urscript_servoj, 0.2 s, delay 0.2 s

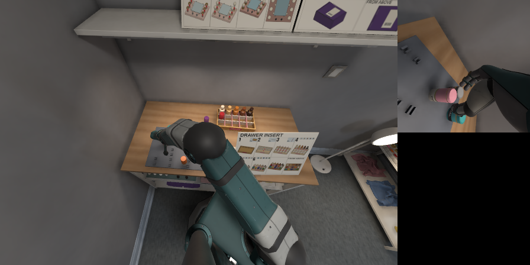R joints -78 51 93 -9 -39, 204 645 117, 41 13 -90, -32 95 0, 46, tips 15 16 124, 24 77 125, 7 77 125. Torso joints 713. Base. Head 35 58. Camera -4 213 850, 43 31 -85, 58 -82 0
servoj([-1.3659, 0.8974, 1.6273, -0.1492, -0.6799])
rq_move(133)
set_thumb([0.015, 0.016, 0.124])
set_index([0.024, 0.077, 0.125])
set_middle([0.007, 0.077, 0.125])
set_torso([0.713])
set_base([0.000, 0.000, 0.0000])
set_head([0.6154, 1.0142])

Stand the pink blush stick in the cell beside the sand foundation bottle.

servoj([-1.3671, 0.9691, 1.6023, -0.1970, -0.6791])
set_thumb([0.016, 0.016, 0.124])
set_base([0.000, 0.000, 0.0003])
